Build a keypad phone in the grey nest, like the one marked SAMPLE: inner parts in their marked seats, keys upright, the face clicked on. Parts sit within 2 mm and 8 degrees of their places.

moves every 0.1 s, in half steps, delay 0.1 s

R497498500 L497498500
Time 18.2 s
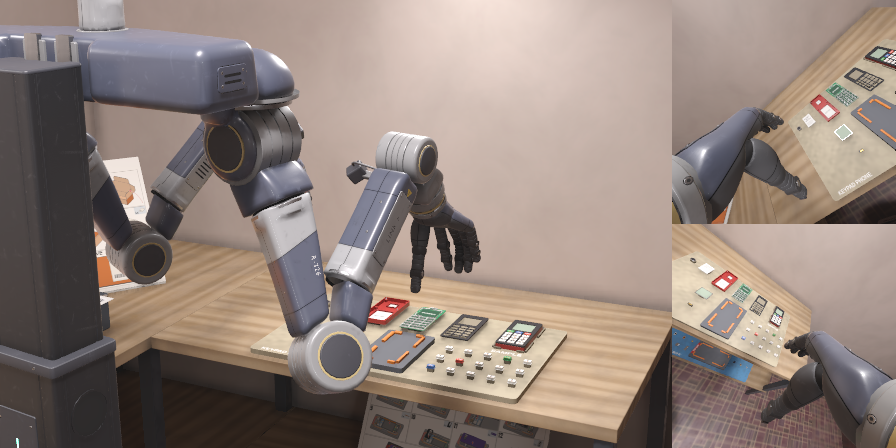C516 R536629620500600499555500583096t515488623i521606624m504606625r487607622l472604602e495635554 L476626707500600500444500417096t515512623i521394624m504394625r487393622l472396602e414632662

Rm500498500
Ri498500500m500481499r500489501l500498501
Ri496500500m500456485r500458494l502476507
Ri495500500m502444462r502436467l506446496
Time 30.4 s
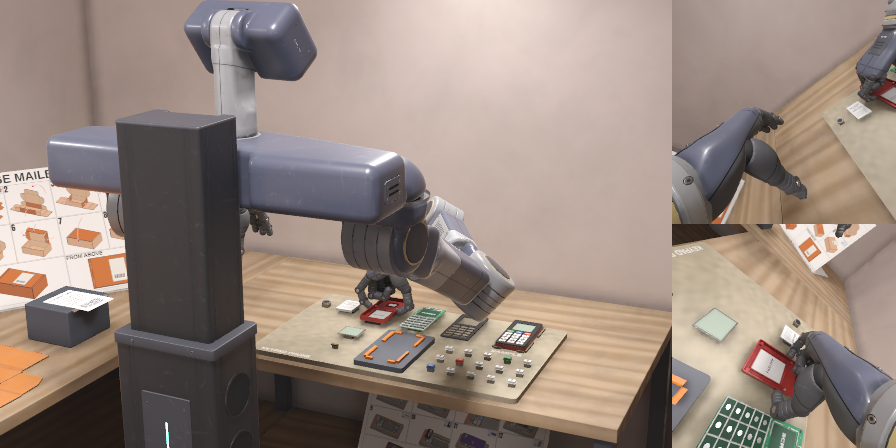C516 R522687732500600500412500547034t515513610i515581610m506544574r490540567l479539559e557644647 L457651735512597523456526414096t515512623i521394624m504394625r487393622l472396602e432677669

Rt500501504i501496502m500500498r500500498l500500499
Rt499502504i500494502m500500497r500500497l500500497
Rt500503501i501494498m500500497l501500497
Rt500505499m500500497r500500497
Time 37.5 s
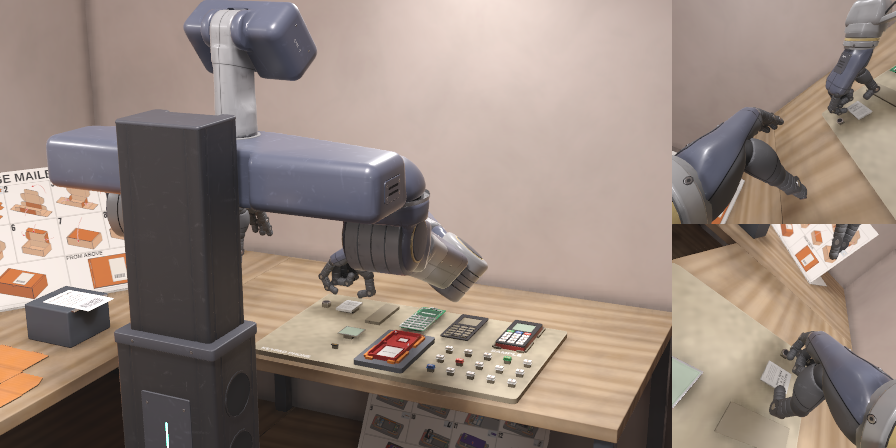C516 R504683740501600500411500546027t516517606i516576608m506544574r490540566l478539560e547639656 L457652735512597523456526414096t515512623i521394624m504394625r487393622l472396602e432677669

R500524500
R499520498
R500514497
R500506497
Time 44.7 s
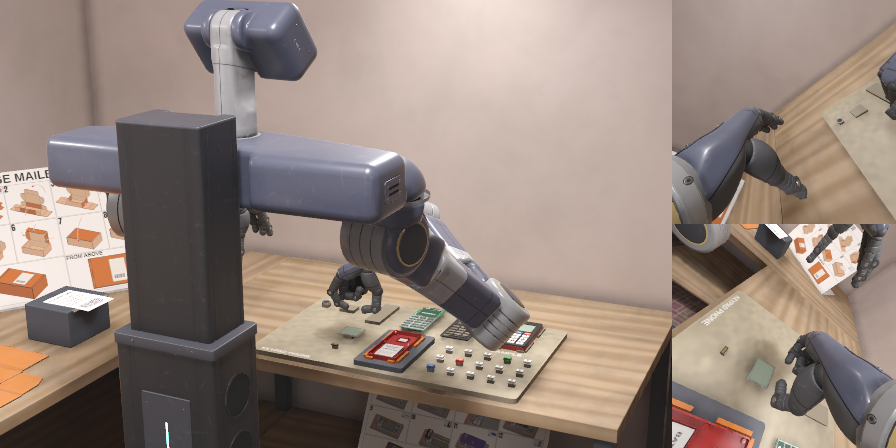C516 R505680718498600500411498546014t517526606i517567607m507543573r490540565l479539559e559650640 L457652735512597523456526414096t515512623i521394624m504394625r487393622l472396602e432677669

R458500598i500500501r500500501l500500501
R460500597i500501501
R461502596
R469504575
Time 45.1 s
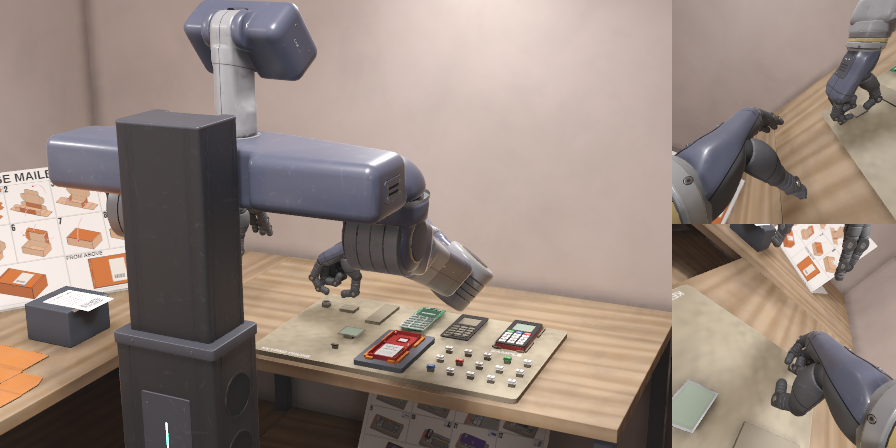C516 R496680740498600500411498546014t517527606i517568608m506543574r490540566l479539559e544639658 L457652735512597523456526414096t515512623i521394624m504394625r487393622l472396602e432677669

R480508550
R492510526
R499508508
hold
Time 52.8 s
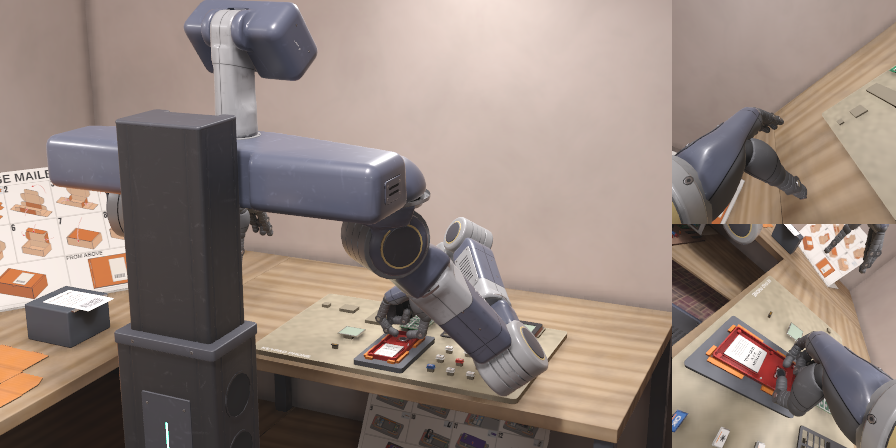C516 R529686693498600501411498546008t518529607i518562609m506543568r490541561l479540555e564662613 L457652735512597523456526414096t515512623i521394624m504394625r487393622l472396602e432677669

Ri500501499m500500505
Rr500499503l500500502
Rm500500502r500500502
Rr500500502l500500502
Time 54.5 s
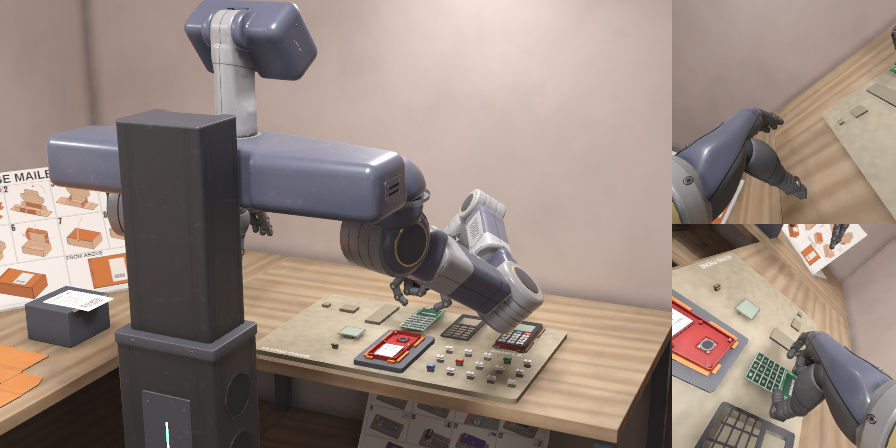C516 R540681721499600500411499546034t515513611i515581612m506543574r490540566l478540559e566645637 L457652735512597523456526414096t515512623i521394624m504394625r487393622l472396602e432677669

hold
hold
R499500498
hold
hold
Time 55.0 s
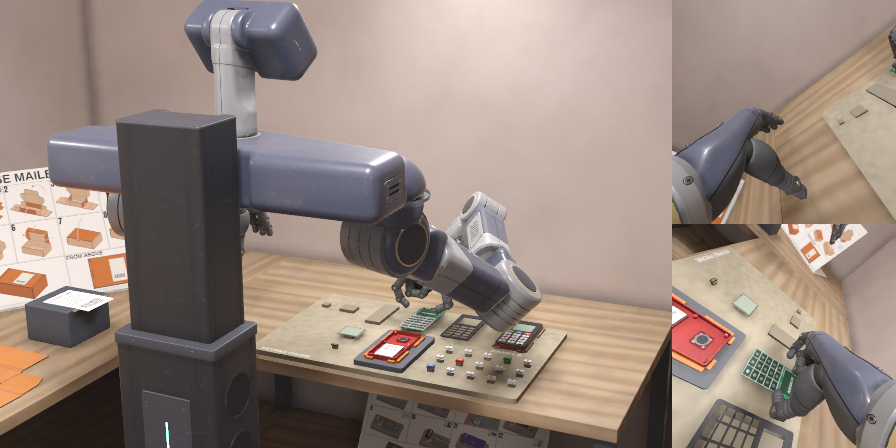C516 R541682722499600500411499546034t515513611i515581612m506543574r490540566l478540559e566645637 L457652735512597523456526414096t515512623i521394624m504394625r487393622l472396602e432677669

hold
R498508497499500498500
R498520497
R499524498
R500522497
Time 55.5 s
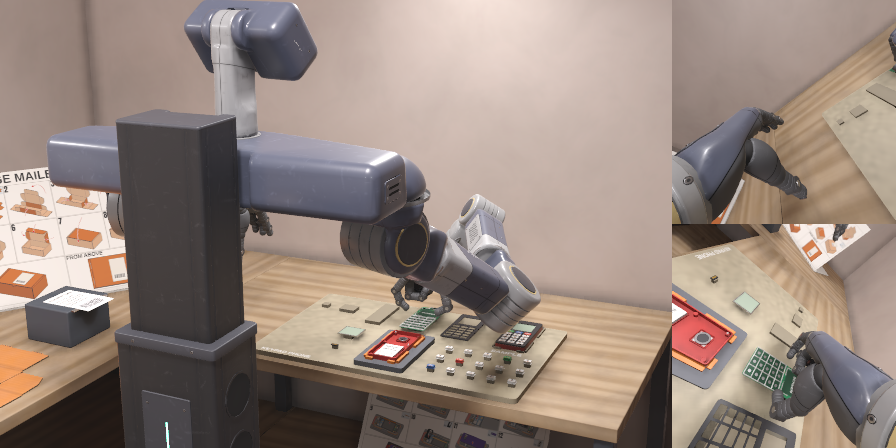C516 R540685721500600500411500546034t515513611i515581612m506543574r490540566l478540559e565646637 L457652735512597523456526414096t515512623i521394624m504394625r487393622l472396602e432677669

R500514497
R499506498
R499502498
hold
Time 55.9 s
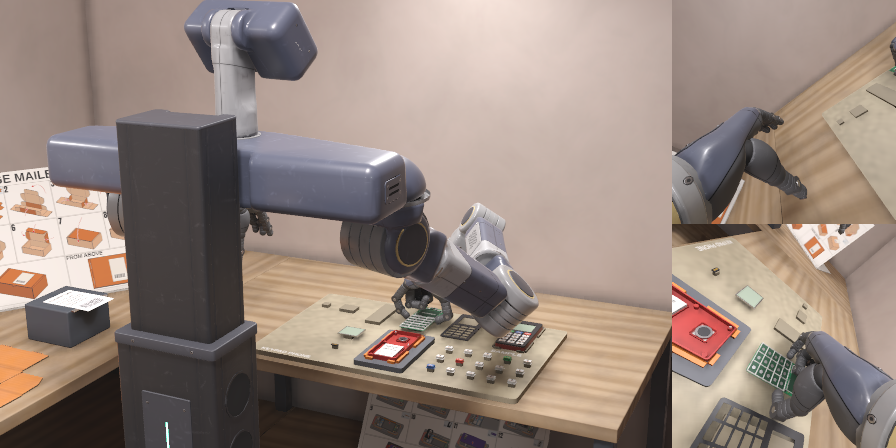C516 R540688721500600500411500546034t515513611i515581612m506543574r490540566l478540559e565647637 L457652735512597523456526414096t515512623i521394624m504394625r487393622l472396602e432677669

Rt501504496i501496496
Rt501505496i501495496
Rt501504496
Rt500499500i500501500
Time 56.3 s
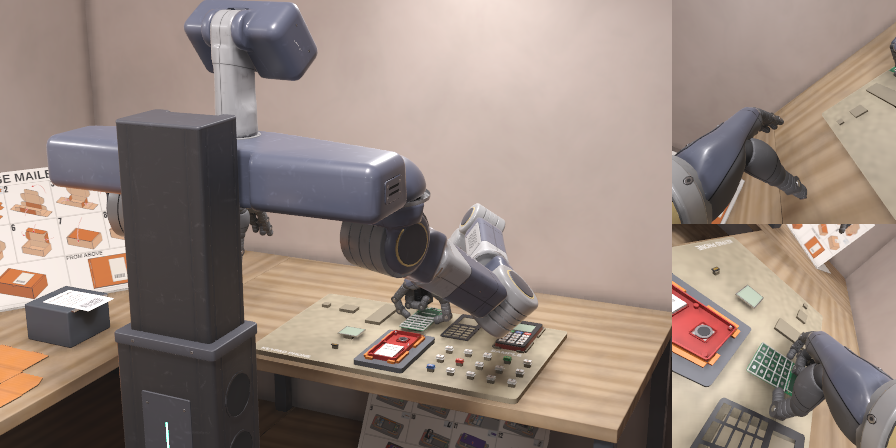C516 R541688721500600500411500546028t516517607i516577608m506543574r490540566l478540559e565647637 L457652735512597523456526414096t515512623i521394624m504394625r487393622l472396602e432677669

Rt500501500i500499500r500500499
Rt500503501i500497500m500500497r500500497l501500498
Rt500504499i500496499
Rm500500497r500500497l501500497
Rm500500497r500500497
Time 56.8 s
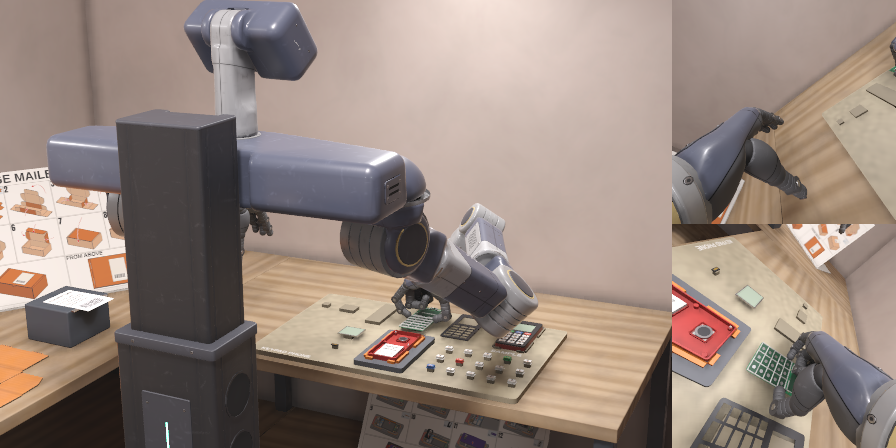C516 R541688721500600500411500546028t516517608i516577608m506543571r490540563l479540558e565647637 L457652735512597523456526414096t515512623i521394624m504394625r487393622l472396602e432677669

Ri501496499m500500497l500500498
Rt500505499i501495498m500500497r500500497l500500498
R499498498m500500497l500500498
R499494498m500500497r500500497l500501498
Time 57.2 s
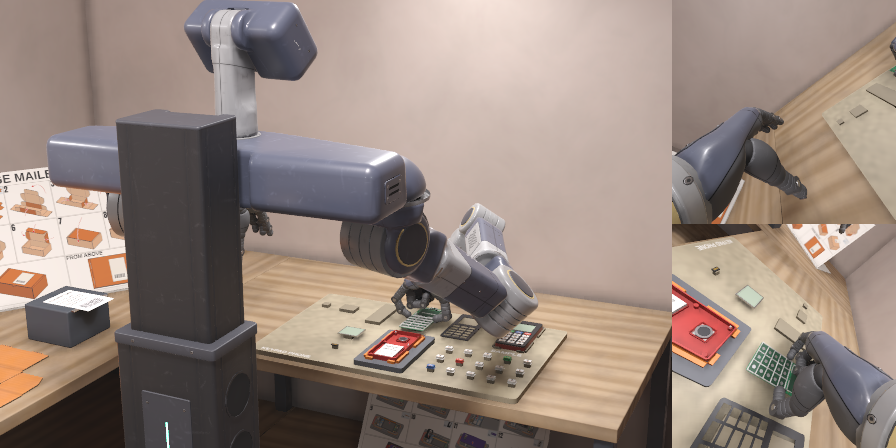C516 R541688721500600500411500546028t516517607i516577608m506543567r490540560l479540555e565647637 L457652735512597523456526414096t515512623i521394624m504394625r487393622l472396602e432677669

R499488498
R499480498m500500497r500501498l500501498
R498470494e510486500
R492466483
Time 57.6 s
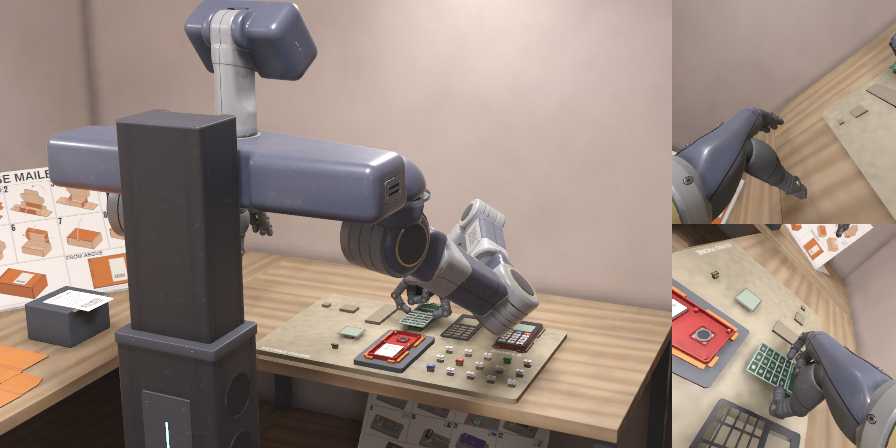C516 R540684721500600500411500546028t516517607i516577608m506544564r491541557l478541552e566646637 L457652735512597523456526414096t515512623i521394624m504394625r487393622l472396602e432677669

R485468466m500501499r499501499l500501499
R478480447
R473490433
R470498425m500501500r500502499l500500499
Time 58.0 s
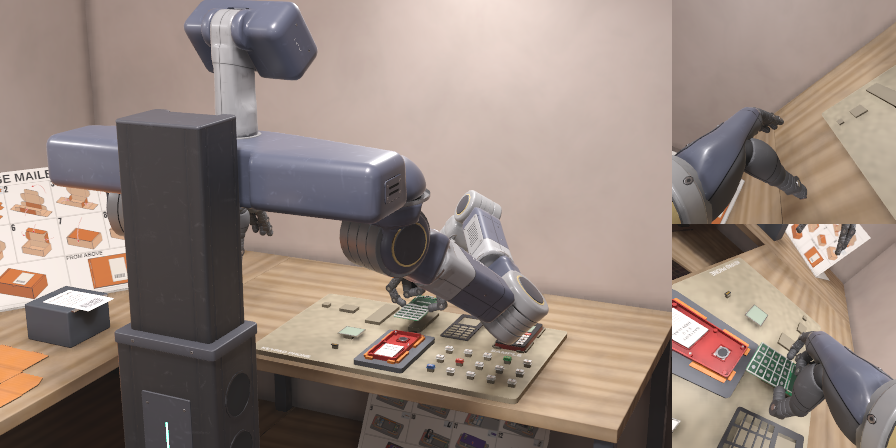C516 R536680711500600500411500546029t516517607i516577608m506544563r490541557l478542552e568650628 L457652735512597523456526414096t515512623i521394624m504394625r487393622l472396602e432677669

R468500427e504532445
R468498427500500497500
R468498427501500494500
R471500434501500494500
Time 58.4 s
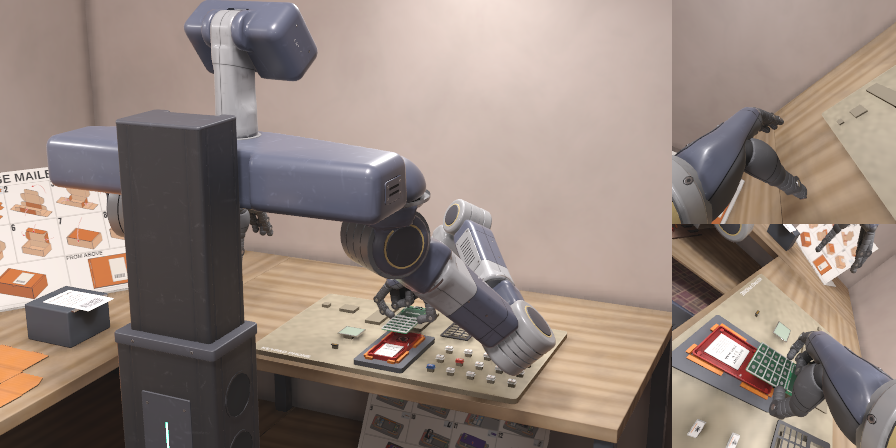C516 R529680695503600501411502546029t516517607i516577608m506545563r490543556l478542551e568658616 L457652735512597523456526414096t515512623i521394624m504394625r487393622l472396602e432677669

R476500443501500494500
R481502457501498494500
R485504469499498496500
R491506482500500497500
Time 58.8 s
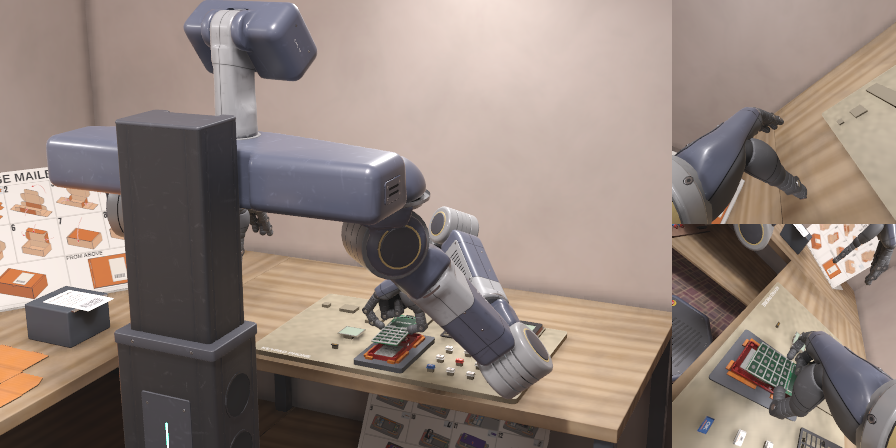C516 R525681685507600502411505546029t516517607i516577608m506545563r490543556l478542551e565662609 L457652735512597523456526414096t515512623i521394624m504394625r487393622l472396602e432677669

R496508491
hold
hold
hold
hold
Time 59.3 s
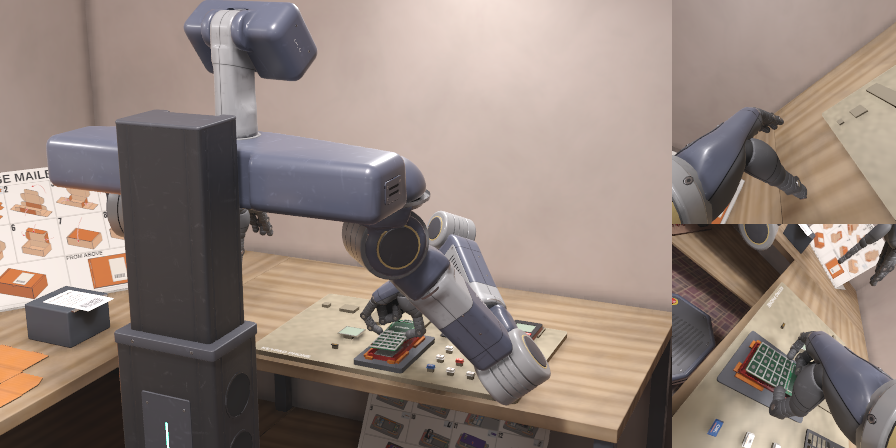C516 R525682684507600503411505546029t516517607i516577608m506545563r490543556l478542551e564663608 L457652735512597523456526414096t515512623i521394624m504394625r487393622l472396602e432677669

hold
R500508497496500501500
R500516497492500503500
R499514498
R499508498
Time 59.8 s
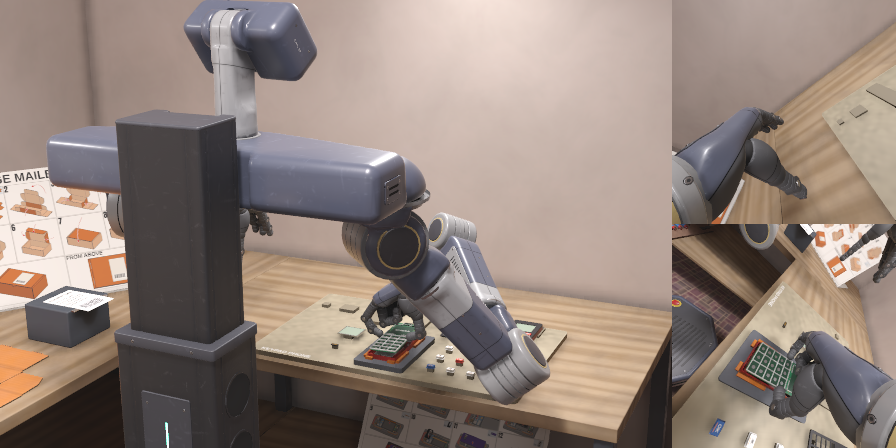C516 R525684684506600499411505546029t516517607i516577608m506545563r490543556l478542551e564663608 L457652735512597523456526414096t515512623i521394624m504394625r487393622l472396602e432677669

R497502500e506494501
R497500500e507494502
R499500498501500502500
R499500498504500505500
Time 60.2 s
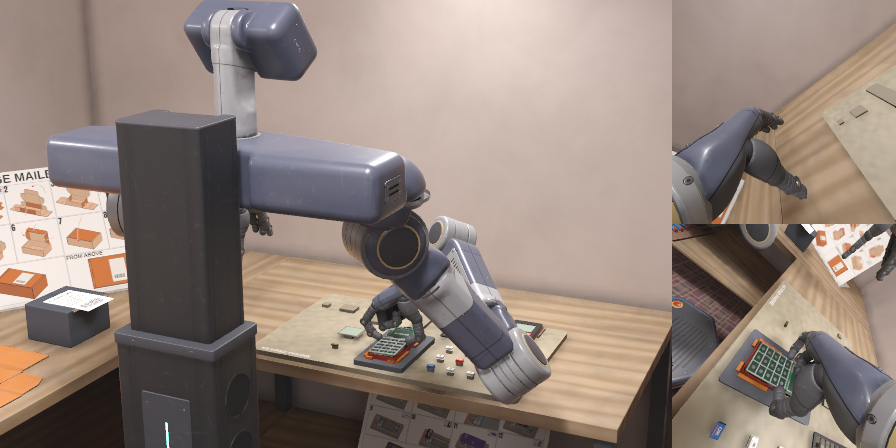C516 R525685684506600499411505546029t516517607i516577608m506545563r490543556l478542551e564663607 L457652735512597523456526414096t515512623i521394624m504394625r487393622l472396602e432677669

R498500497504500505500
R498500494502500503500
R499502496501500504500
Rt500504499i500496499
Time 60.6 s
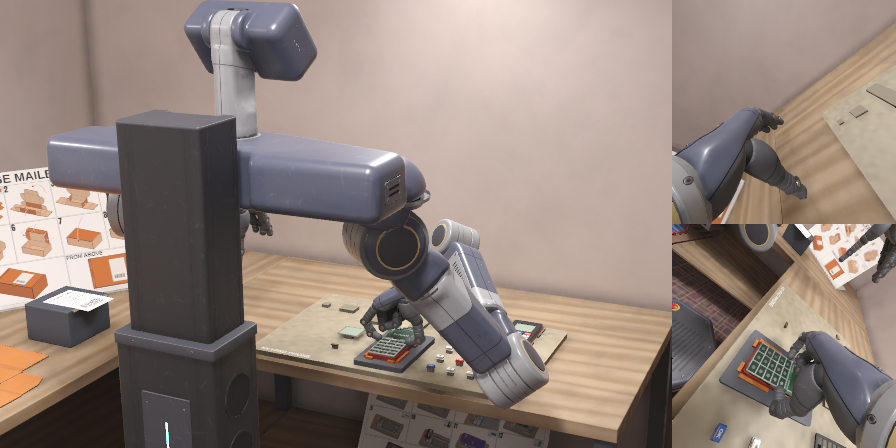C516 R524685683502600501411502546029t516517607i516577608m506545563r490543556l478542551e563665605 L457652735512597523456526414096t515512623i521394624m504394625r487393622l472396602e432677669

R500500500498500501500t500501500i500499500
Rt500499500i500501500
Rt500498500i500502501
Rt499496503i499503503m500500501
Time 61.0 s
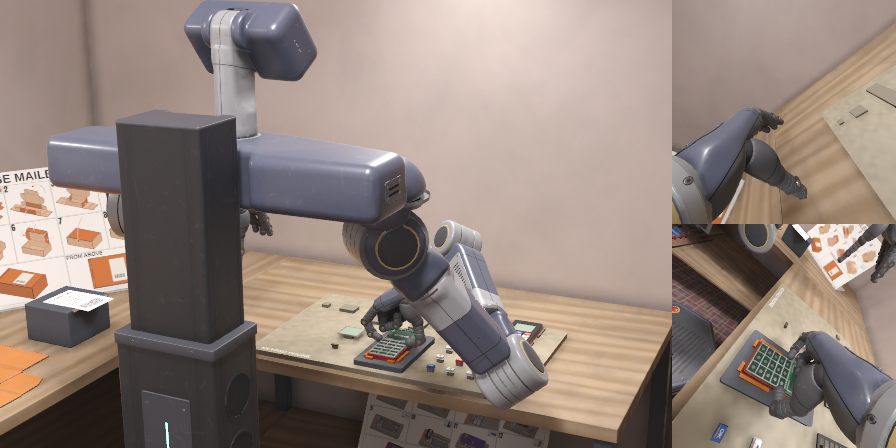C516 R524685684501600500411501546030t516516607i516577608m506545563r490543556l478542551e563664606 L457652735512597523456526414096t515512623i521394624m504394625r487393622l472396602e432677669

Rt499497502m500499505r500499502l500499501
Rm500498507r500498506l501498505
Rm500499505
Ri500500499m500500505
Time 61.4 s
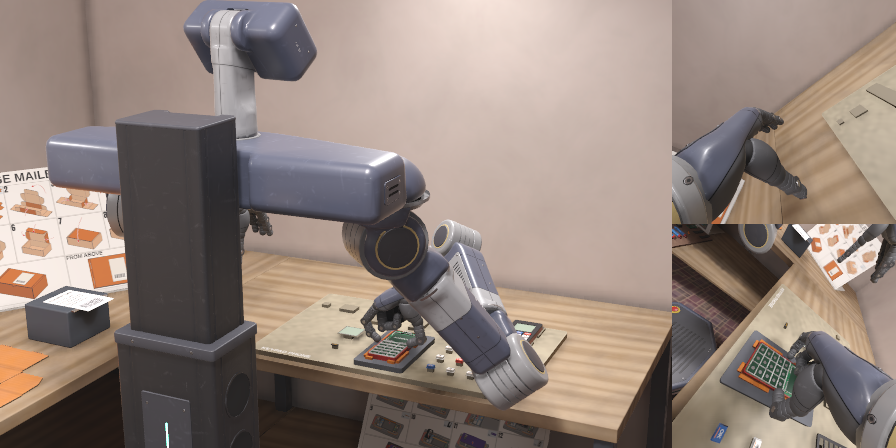C516 R524685683501600500411501546033t515513609i515580611m506544568r490541559l478540554e563664606 L457652735512597523456526414096t515512623i521394624m504394625r487393622l472396602e432677669

Rm500500504r500500503l500500502
Rm500500504l500500502
R499498498r500500502
R499490498r500500502l500500502
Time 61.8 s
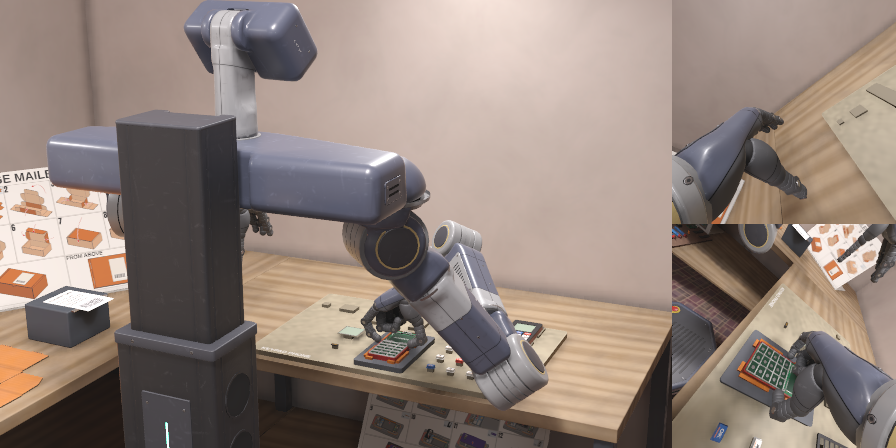C516 R525685683501600500411501546034t515513609i515580610m506544573r490541563l478540557e563664606 L457652735512597523456526414096t515512623i521394624m504394625r487393622l472396602e432677669

R496482501t500502498i500499499m500500501r500499503l501499503
R485476514t500504499i500497499m500500499r500499501l501500501
R473474530t501503498i501498498m500500501r500499501l501500501
R455482551500500503500t500503500i500497500m500500499
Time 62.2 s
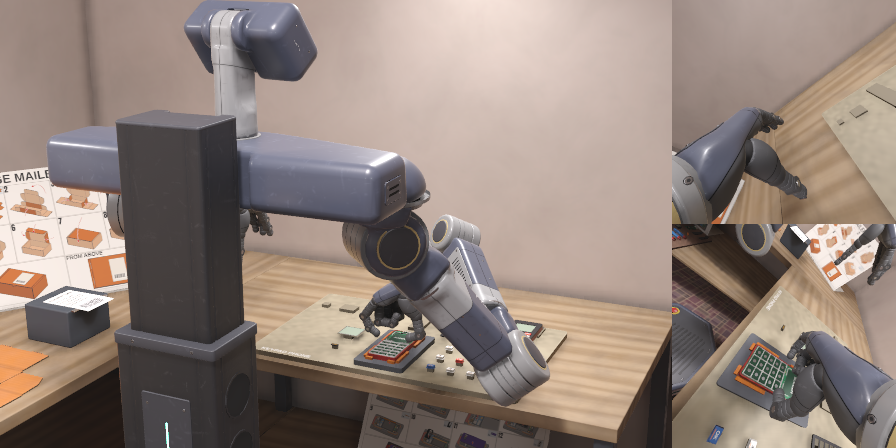C516 R522681686501600500411501546030t515515608i516579609m506544573r490540566l479539559e565662611 L457651735512597523456526414096t515512623i521394624m504394625r487393622l472396602e432677669

R442494566t500499500i500501500m500500501
R438500568501500502500t500501500i500498500m500500499
R442502563t501504499i501496498m500500497r500500497l500500497
R457504547e487484547
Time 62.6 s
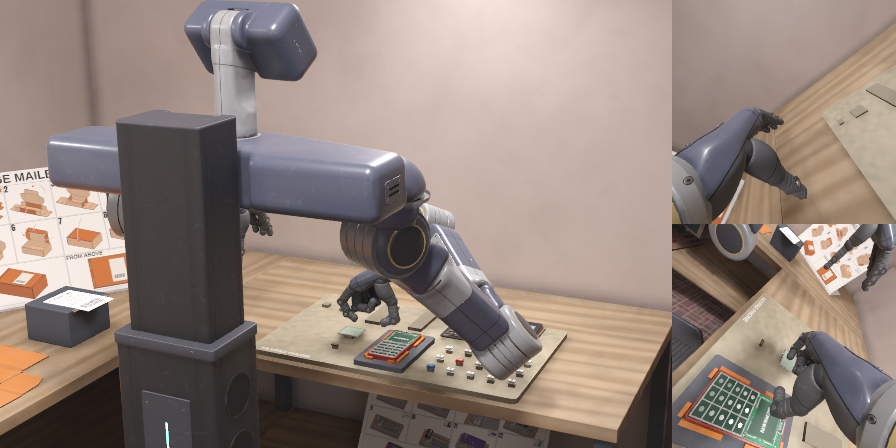C516 R510680700500600500411500545028t515517608i516577609m506544573r490540566l479539559e562657627 L457652735512597523456526414096t515512623i521394624m504394625r487393622l472396602e432677669

R473508527501502502500t501504498i501496498m500500497r500500497e492490526
R487510512t500497500i499504500m500500503r500500502l500500502
R495508504r500500502l500500502
hold
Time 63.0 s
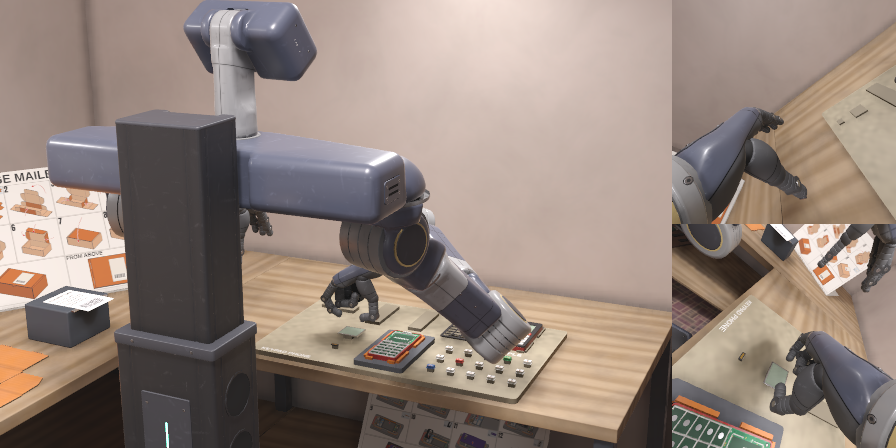C516 R505682706499600500411499546025t516519607i516575607m506543572r490540564l479539558e561656631 L457652735512597523456526414096t515512623i521394624m504394625r487393622l472396602e432677669

Rt500498500r500500501l500500501
hold
hold
hold
R499510498
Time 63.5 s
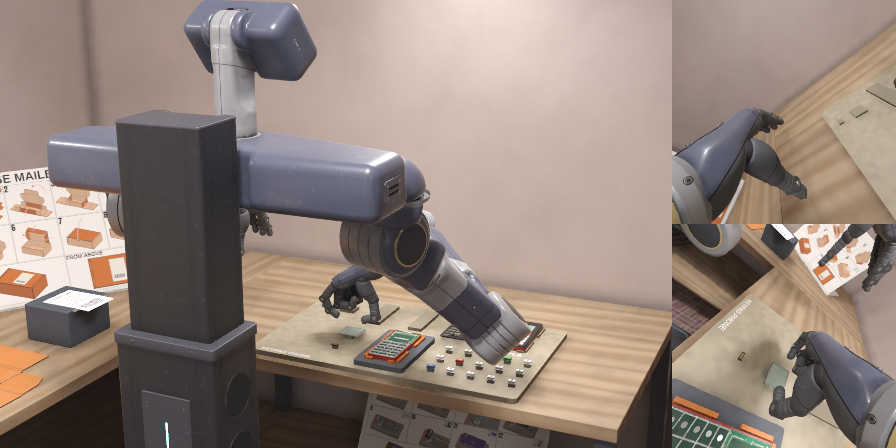C516 R505682706499600500411499546029t516516607i516578607m506544574r490540566l479539559e561656631 L457652735512597523456526414096t515512623i521394624m504394625r487393622l472396602e432677669

R500522497
R500524497
R499520498
R499514498
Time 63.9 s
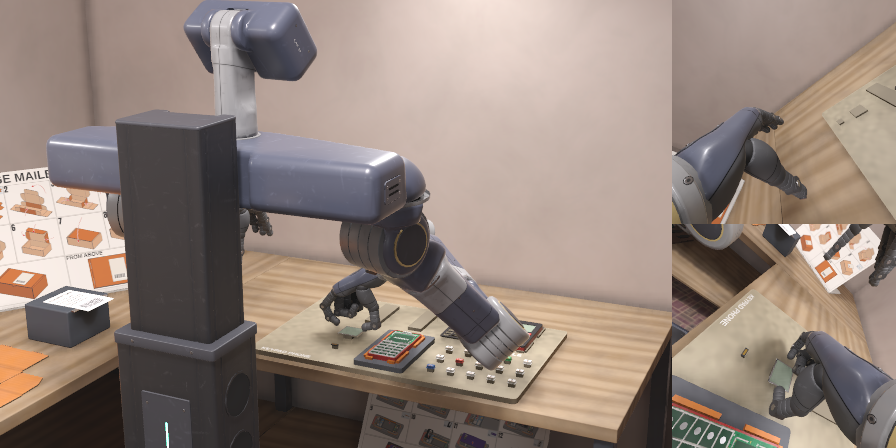C516 R505687706499600500411499546029t516516607i516578607m506544574r490540566l479539559e560658629 L457652735512597523456526414096t515512623i521394624m504394625r487393622l472396602e432677669

R499508498
hold
hold
R500500497t500504499i500496500
Rt500505499i500495500
